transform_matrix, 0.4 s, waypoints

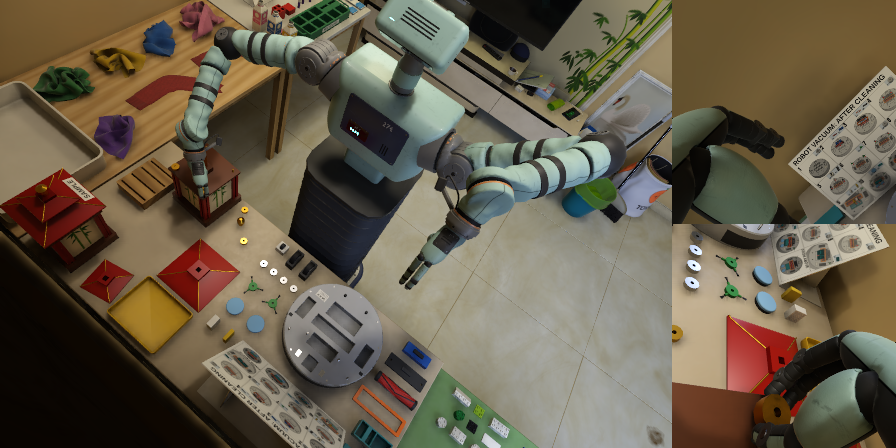R 351 -356 196, -1 -2 -100, 62 78 -2, 17, tips 13 24 104, 20 54 104, 5 55 105. L 364 293 640, 1 0 -100, -100 -1 -1, 81, tips 13 10 103, 18 -89 104, 3 -90 105. Base. Camera 816 234 1320, -51 -15 -85, -59 78 22
right matrix: -0.782 0.623 -0.008 0.351 0.623 0.782 -0.016 -0.356 -0.004 -0.018 -1.000 0.196; gripper: 0.017; thumb: 0.013 0.024 0.104; index: 0.020 0.054 0.104; middle: 0.005 0.055 0.105
left matrix: 0.006 -1.000 0.006 0.364 -1.000 -0.006 -0.002 0.293 0.002 -0.006 -1.000 0.640; gripper: 0.081; thumb: 0.013 0.010 0.103; index: 0.018 -0.089 0.104; middle: 0.003 -0.090 0.105
base: 0.000 0.000 0.000

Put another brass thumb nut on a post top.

right matrix: -0.151 0.989 -0.008 0.351 0.989 0.151 0.003 -0.353 0.004 -0.007 -1.000 0.195; gripper: 0.002; thumb: 0.014 0.036 0.101; index: 0.020 0.050 0.103; middle: 0.005 0.047 0.102
left matrix: 0.006 -1.000 0.007 0.365 -1.000 -0.006 -0.001 0.291 0.001 -0.007 -1.000 0.640
